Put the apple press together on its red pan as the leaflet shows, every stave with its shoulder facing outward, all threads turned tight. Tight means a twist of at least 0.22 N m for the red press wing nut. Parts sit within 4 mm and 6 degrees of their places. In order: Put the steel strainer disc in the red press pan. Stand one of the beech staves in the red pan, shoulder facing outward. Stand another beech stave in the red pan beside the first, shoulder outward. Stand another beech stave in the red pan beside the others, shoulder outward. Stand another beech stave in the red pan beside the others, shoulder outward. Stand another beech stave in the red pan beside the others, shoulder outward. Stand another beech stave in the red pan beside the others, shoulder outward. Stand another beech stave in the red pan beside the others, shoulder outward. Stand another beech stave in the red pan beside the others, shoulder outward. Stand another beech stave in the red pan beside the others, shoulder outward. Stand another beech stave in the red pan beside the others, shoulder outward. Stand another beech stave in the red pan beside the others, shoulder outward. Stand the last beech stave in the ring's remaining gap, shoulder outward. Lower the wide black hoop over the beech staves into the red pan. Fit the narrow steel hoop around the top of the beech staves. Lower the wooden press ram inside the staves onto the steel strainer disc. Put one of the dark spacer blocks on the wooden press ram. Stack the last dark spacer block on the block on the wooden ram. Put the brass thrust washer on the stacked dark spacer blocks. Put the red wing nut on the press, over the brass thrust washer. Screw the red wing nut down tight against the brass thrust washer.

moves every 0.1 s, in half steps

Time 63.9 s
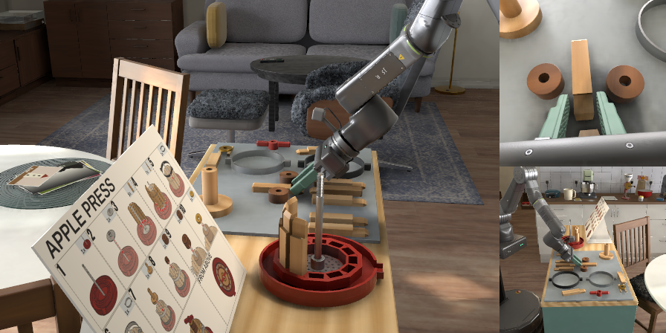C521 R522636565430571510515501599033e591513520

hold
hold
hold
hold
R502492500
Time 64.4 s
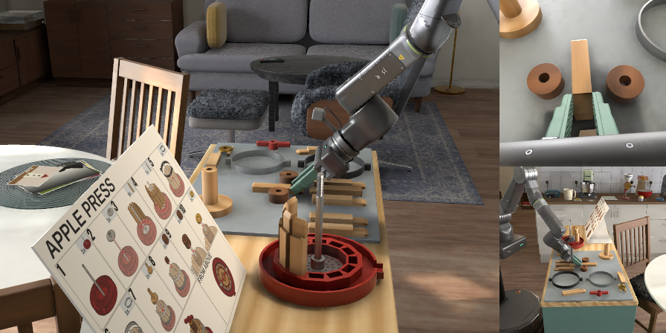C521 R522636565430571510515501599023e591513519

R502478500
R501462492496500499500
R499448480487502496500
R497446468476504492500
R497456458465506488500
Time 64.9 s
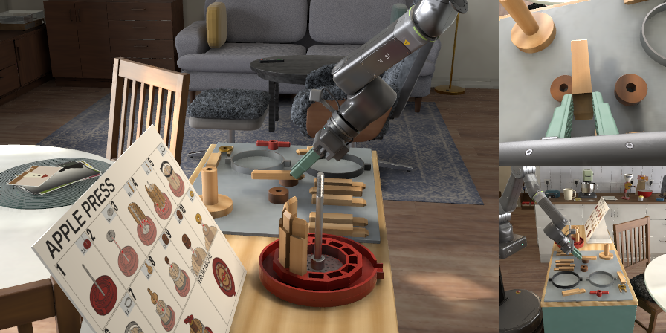C521 R521625560433575502517513598023e594507513

R495468448461508482500
R494474442460510476500
R494476438461512472500
R495476436460514468500
R497476434461514464500
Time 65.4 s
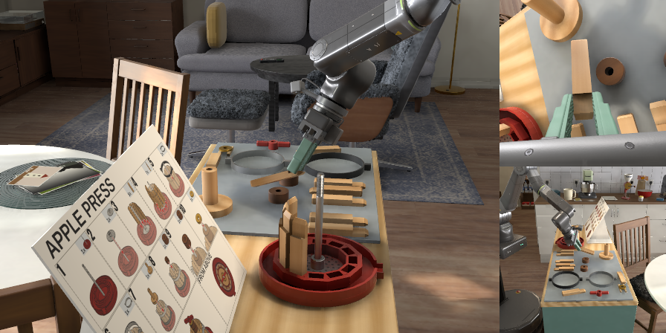C521 R520618544453585478535541584023e592503505

R497474432465514461500
R496474430469514459500
R496472430470514456500
R499472431472516456500
R499472433474516456500
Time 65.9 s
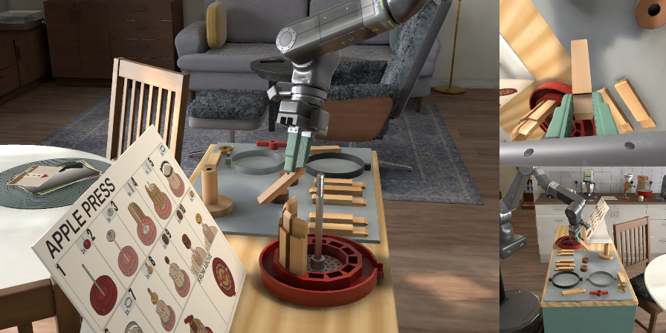C521 R519611526483589458563542565023e585504499

R499472435476518455500
R500474437476518453500
R500474439478518453500
R500474439480518455500
R502474439480518453500
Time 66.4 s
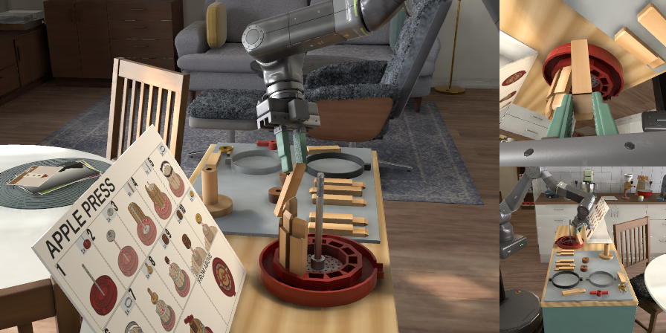C521 R518604509512580442587520546023e577509495

R502476441482518452500
R505486446485514460500
R508504452489508473500
R510518462494504487500
R511522472
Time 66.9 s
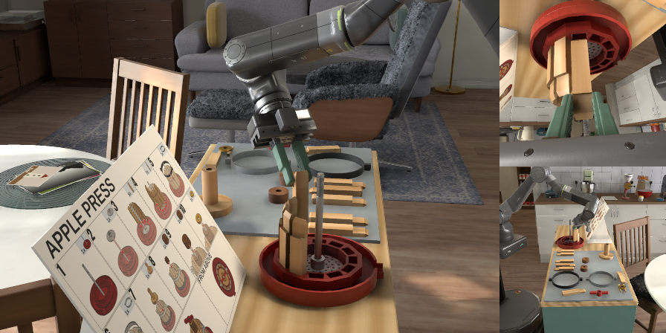C521 R519604497527568432593500537023e570514493

R509516482
hold
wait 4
R504498501
hold
hold
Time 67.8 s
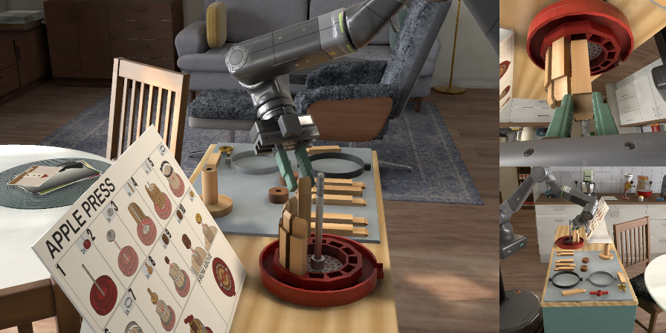C521 R520606495527569432593500537023e570514492

hold
R502502500
R502506500
R502510500
R502510500
R502510500
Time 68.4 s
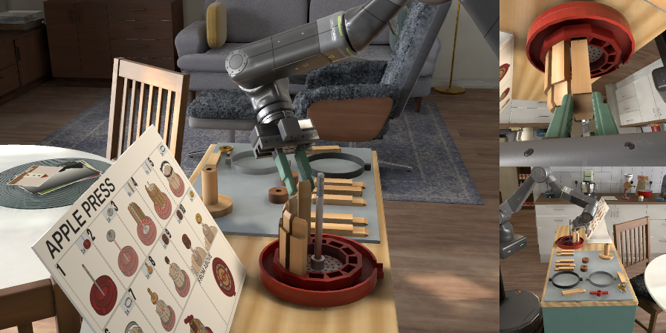C521 R520608495527569432593500537023e570515492

R502510500
R502510500
R502510500
R502510500500500498500
R502510500
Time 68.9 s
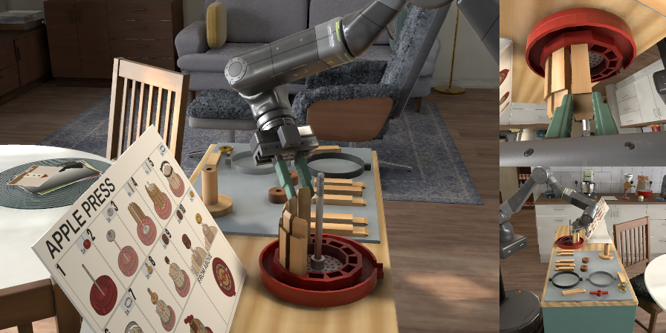C521 R520611495527568432593500537023e568517493

R504510499
R504510499
R504508499
R504502499500500500500
R502500500
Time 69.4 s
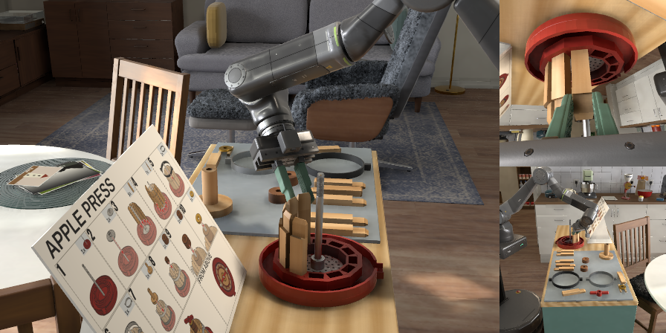C521 R520613495527568432593500537023e568518493

R502500500
R502500500500500500510
hold
hold
hold
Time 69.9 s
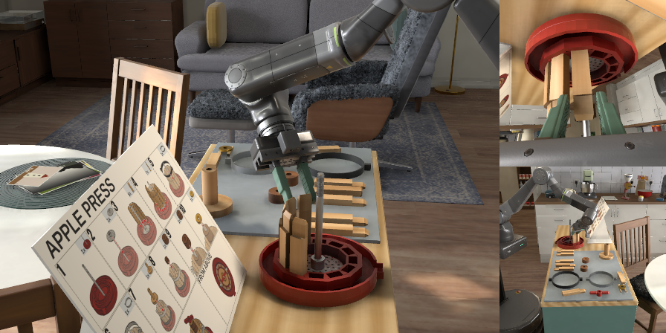C521 R520614495527568432593500536033e568518493

hold
R501492506
R496482515
R499482531503498508500
R509490543505492519500
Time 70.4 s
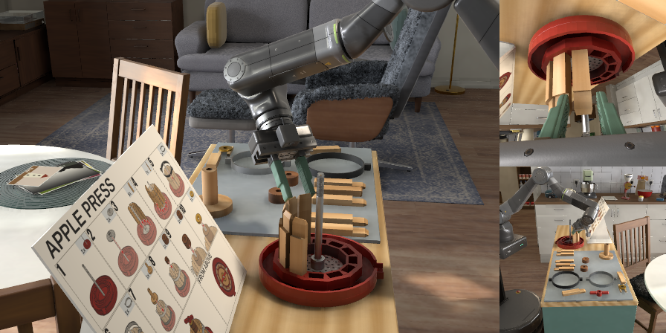C521 R520611499526569433593501537033e569517494

R521498555510488535500
R531508564514484544500
R538512567517482550500
R538516569517480552500
R538516571519480550500
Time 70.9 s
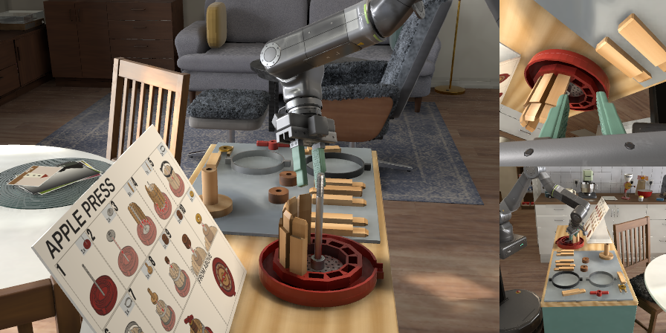C521 R527614516504583444579532552033e580508499

R541516572522482549500
R543514572524484549500
R545514576526484548500
R546514578530484546500
R547514577532484545500
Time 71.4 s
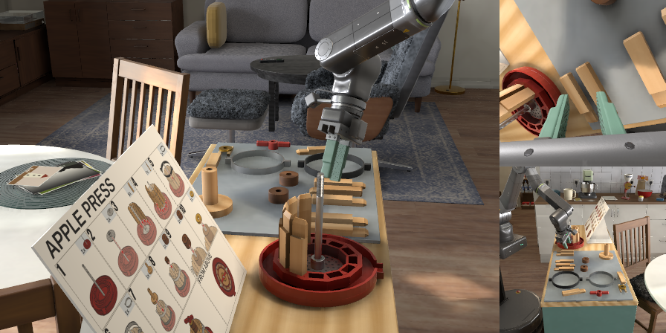C521 R538618536472588462551547572033e595501505

R549512575536484543500
R549510573537486538500
R548508567539486536500
R545508563540486532500
R543506562541488528500
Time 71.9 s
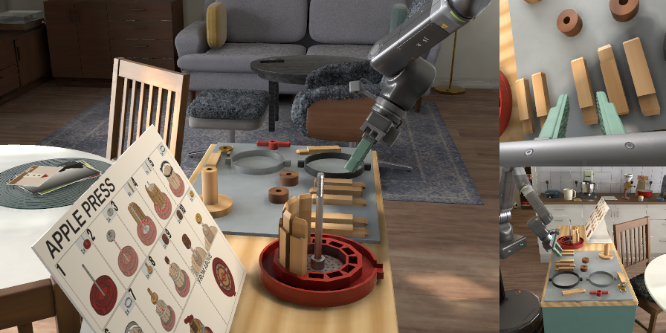C521 R551621556444582486524532591033e608498512

R540506558541490526500
R538506556542492521500
R534506555541494517500
R521512541530498511500
R507520519515500506500
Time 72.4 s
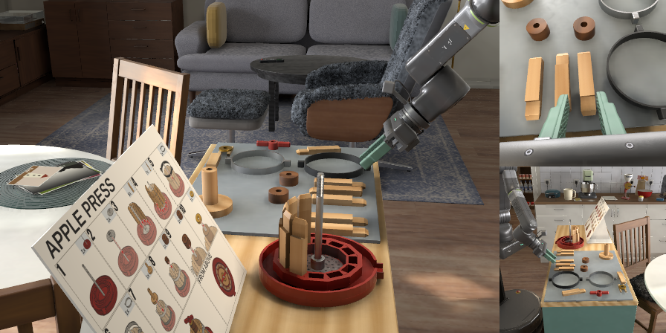C521 R560624571431572509515502599033e616500520

R498518502
hold
hold
hold
R500498498
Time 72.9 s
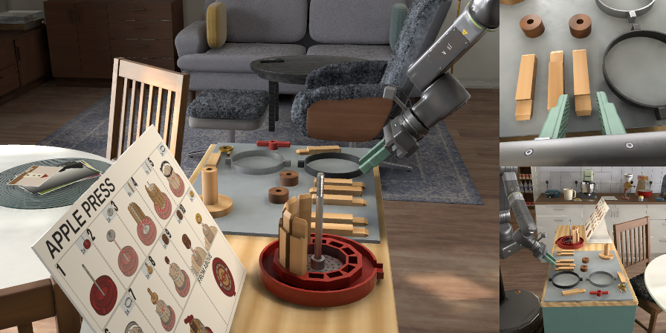C521 R560626572430571511515500599033e615502522

hold
R497498496
hold
hold
R500500498
R498508498
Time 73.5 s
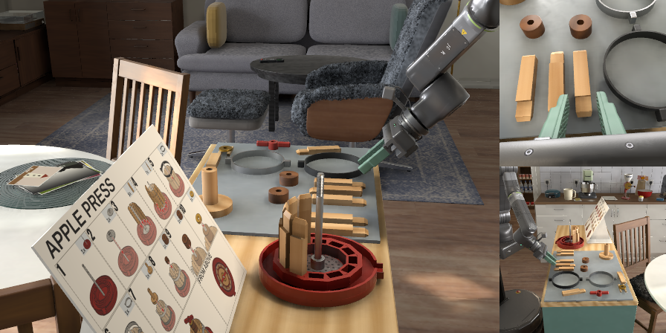C521 R559626571430571511515500599033e615502522

R493520497
R491530497
R492534499
R492530499500498502500
R493524497
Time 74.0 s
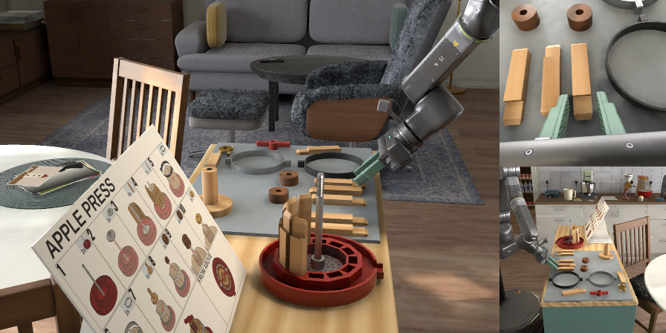C521 R557634572430571510515500599033e612507527

R497512496
hold
R502498498
hold
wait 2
R500498498502500500467
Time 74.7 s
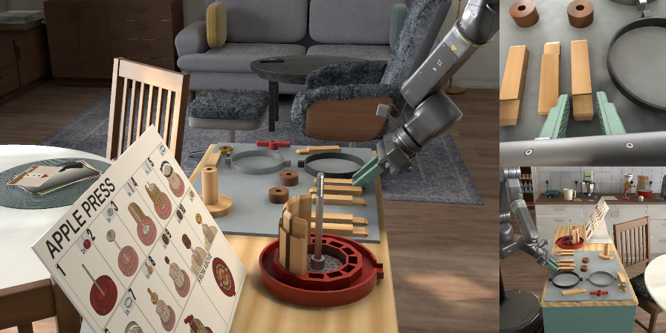C521 R557636572430570510514500599033e612509528

hold
hold
hold
hold
hold
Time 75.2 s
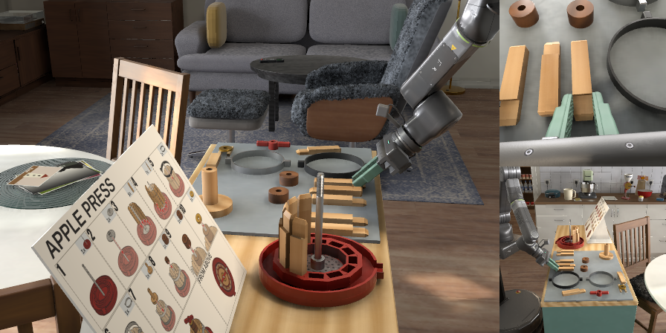C521 R557636572430570511514499599023e611508528

R502492498
R502478498
R498464490494504499500
R492456475483506497500
R485458462473510494500
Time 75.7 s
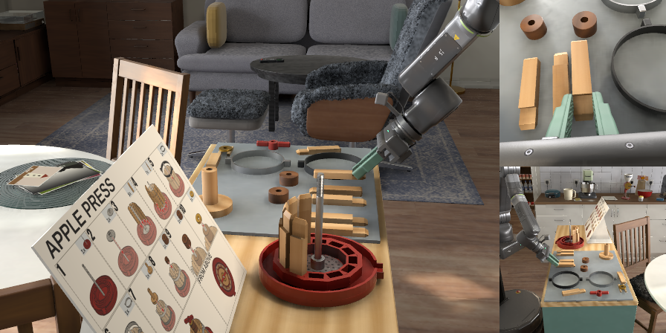C521 R556628569431572507518508598023e612504523

R482466454464514492500
R479472449458518489500
R477474445457520487500
R476474443457520485500
R476474441457522483500
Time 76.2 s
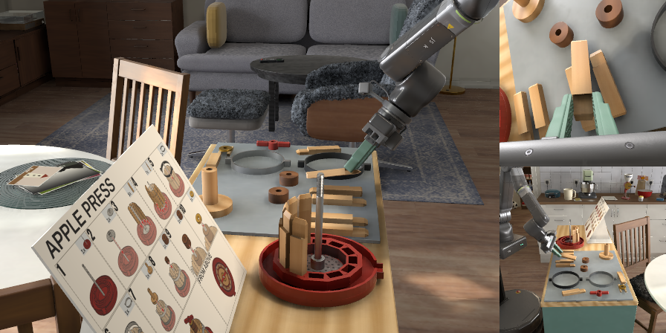C521 R550621555440579489537540584023e609498513

R474474440456522479500
R473472436458522477500
R475472433459524474500
R474472431459524470500
R474472431460522468500
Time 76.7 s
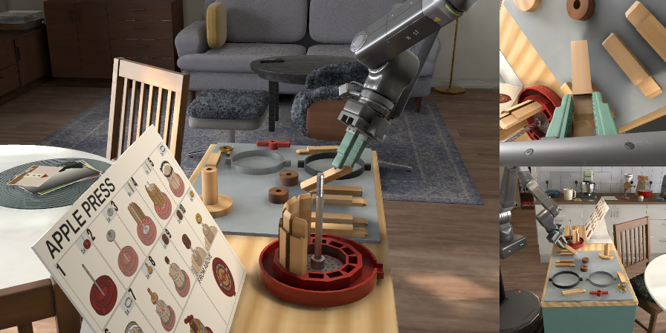C521 R542614537455584468565555553023e604495504

R474472431462522468500
R476474431464524468500
R477474433466524465500
R479476437466524465500
R479476439467524463500
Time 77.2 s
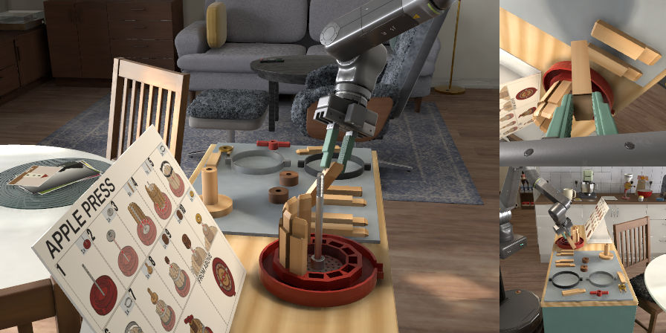C521 R536607520473582449589541520023e598496498

R480476441469526463500
R482476442469526463500
R482478442469526463500
R480478444471524462500
R483488446476520467500
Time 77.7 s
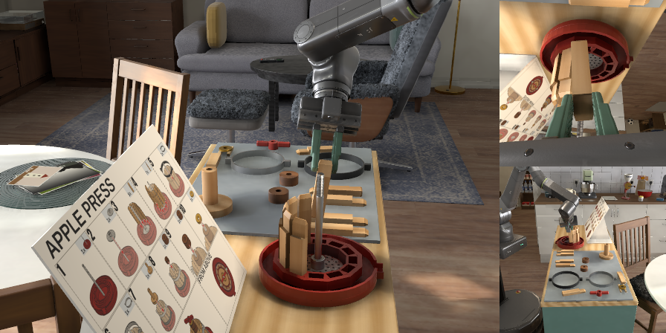C521 R530602504487573432599508490023e591498495

R488504451482514479500
R493518461490508489500
R497522472
R499516482
R501508492500500500500
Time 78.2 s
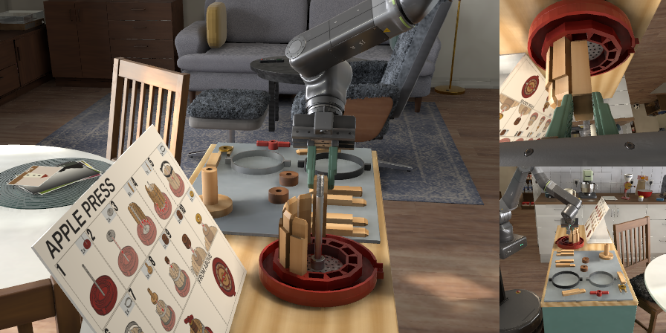C521 R528606496489569429599500485023e587501494

hold
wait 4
R504498501
hold
hold
hold
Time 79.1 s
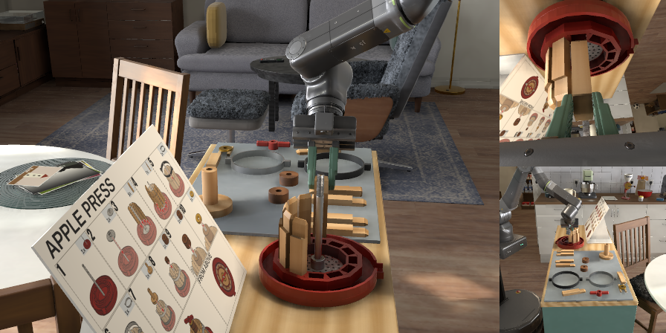C521 R528606496489569428599500485023e587501494

R502502500
R502506500
R502510500
R502510500
R502510500
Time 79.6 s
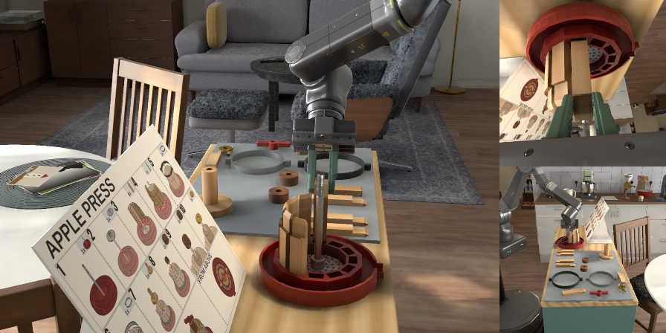C521 R528608496489569428599500485023e586502495

R502510500
R502510500
R502510500
R502510500
R502510500
